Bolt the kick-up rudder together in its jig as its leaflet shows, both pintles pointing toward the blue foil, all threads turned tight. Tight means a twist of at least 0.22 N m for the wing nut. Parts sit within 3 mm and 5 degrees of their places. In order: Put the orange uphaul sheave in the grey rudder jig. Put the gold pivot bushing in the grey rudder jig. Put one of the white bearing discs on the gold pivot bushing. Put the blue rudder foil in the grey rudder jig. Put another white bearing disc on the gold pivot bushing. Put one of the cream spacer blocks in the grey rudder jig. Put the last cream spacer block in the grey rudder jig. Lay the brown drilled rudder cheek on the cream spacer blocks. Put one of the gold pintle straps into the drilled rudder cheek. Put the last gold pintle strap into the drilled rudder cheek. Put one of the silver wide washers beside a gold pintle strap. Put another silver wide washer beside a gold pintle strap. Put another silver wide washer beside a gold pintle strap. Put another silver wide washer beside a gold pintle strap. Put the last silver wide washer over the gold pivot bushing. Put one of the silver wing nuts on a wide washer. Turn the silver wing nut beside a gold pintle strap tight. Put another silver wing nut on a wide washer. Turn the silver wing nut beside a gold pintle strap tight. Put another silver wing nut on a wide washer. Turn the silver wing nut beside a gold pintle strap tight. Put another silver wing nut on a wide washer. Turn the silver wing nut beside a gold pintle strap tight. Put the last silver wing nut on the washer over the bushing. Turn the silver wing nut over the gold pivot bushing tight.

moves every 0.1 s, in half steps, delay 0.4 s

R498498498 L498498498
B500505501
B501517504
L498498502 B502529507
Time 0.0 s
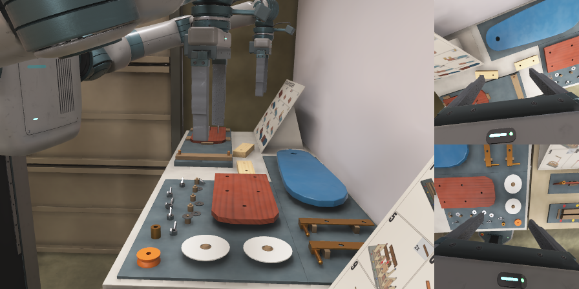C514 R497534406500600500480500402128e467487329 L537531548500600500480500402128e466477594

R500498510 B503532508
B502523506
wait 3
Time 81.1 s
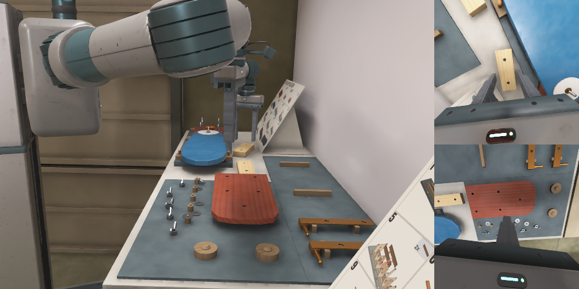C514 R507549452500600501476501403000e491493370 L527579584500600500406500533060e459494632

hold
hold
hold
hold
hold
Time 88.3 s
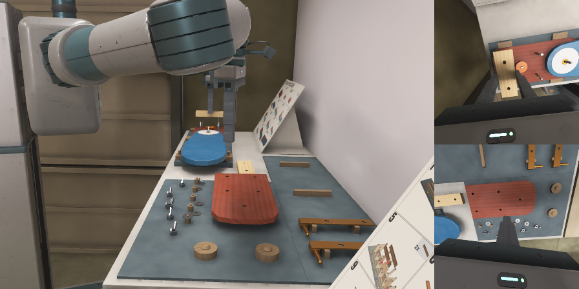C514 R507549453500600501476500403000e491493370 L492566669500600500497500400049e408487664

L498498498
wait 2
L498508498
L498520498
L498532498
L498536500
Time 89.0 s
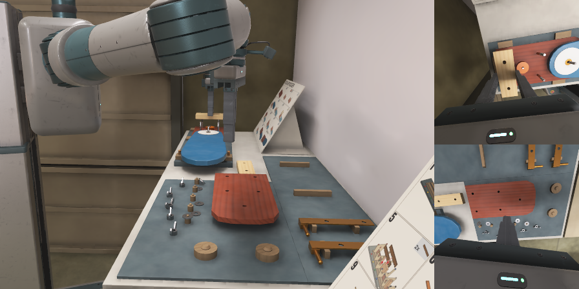C514 R507549453500600501476500403000e491493370 L492569669500600500497500400049e408489664

L498538500
L498538500
L498536498
L498532498
L498520498
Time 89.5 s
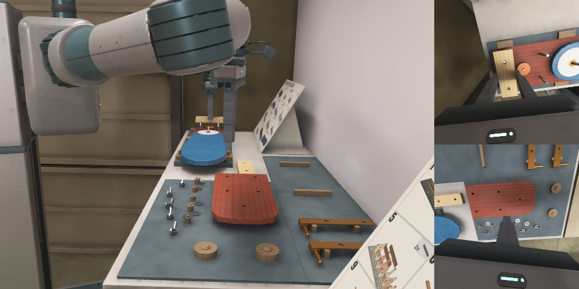C514 R507549453500600501476500403000e491493370 L492573669500600500497500400049e408490664

hold
hold
hold
L498500500500500500510
L498500500500500500509e510492496
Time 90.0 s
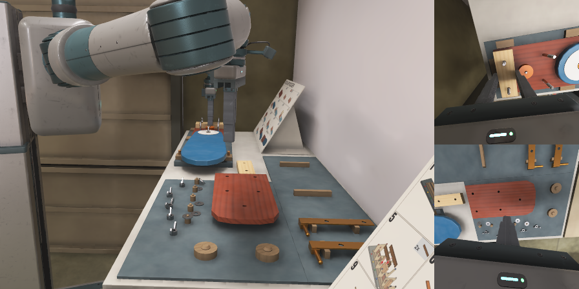C514 R507549453500600501476500403000e491493370 L492580669500600500497500400049e409494664

Le510492496
hold
L498494498
L498476498
L500452492
L505432464500510500500
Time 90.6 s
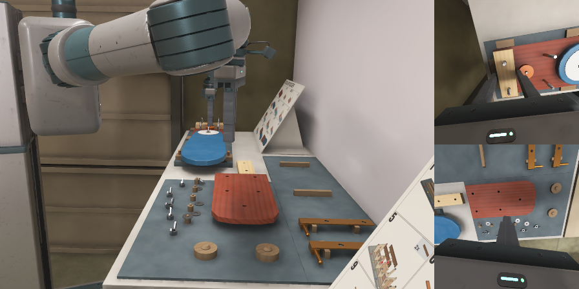C514 R507549453500600501476500403000e491493370 L492580669500600500497500400058e409493664

L513424428500520500500
L520430391500530500500
L525440369500536500500e537466483
L525450357500538500500e545466480
L525456353500540500500e557466474
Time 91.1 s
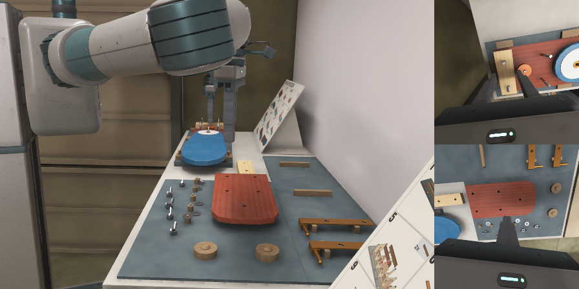C514 R507549453500600500476500403000e491493370 L493576668500600500497500400058e409491664

L525458351500540500500e563470470
L525460349500542500500e567470466
L525464349498542500500e573476463
L527470347498542500500e580476457
L527480347498542500500e586480451
